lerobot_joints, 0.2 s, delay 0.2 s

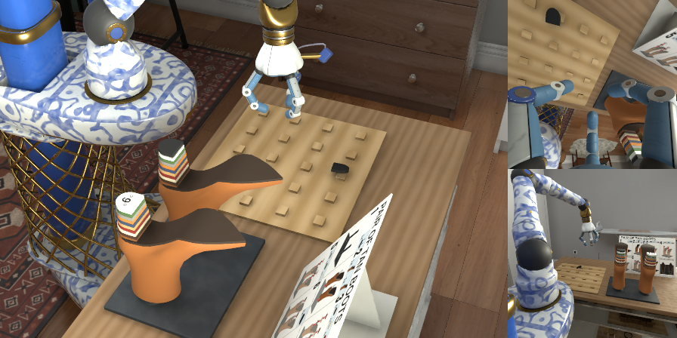R joints -48 36 -78 105 34 60 59, 519 -106 243, 9 -16 -98, -16 -98 14, 53, tips 0 -39 141, 28 16 134, -28 16 134. Torso joints 445. Base. Camera 882 -1193 1100, -27 70 -66, 94 35 -2
{"j1.pos": -47.7, "j2.pos": 35.5, "j3.pos": -77.9, "j4.pos": 104.6, "j5.pos": 33.6, "j6.pos": 60.4, "j7.pos": 59.3, "grip.pos": 37, "thumb_x.pos": 0.0, "thumb_y.pos": -38.9, "thumb_z.pos": 141.3, "index_x.pos": 28.3, "index_y.pos": 16.3, "index_z.pos": 134.2, "middle_x.pos": -27.8, "middle_y.pos": 16.0, "middle_z.pos": 133.8, "t1.pos": 445.0, "forward.pos": 0.0, "left.pos": 0.0, "turn_left.pos": 0.0}

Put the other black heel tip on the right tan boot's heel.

{"j1.pos": -50.0, "j2.pos": 49.8, "j3.pos": -74.2, "j4.pos": 98.1, "j5.pos": 40.1, "j6.pos": 60.5, "j7.pos": 81.2, "grip.pos": 33, "thumb_x.pos": 0.0, "thumb_y.pos": -33.7, "thumb_z.pos": 134.3, "index_x.pos": 26.4, "index_y.pos": 15.6, "index_z.pos": 132.9, "middle_x.pos": -26.2, "middle_y.pos": 15.5, "middle_z.pos": 133.0, "t1.pos": 445.0, "forward.pos": 0.0, "left.pos": 0.0, "turn_left.pos": 0.0}
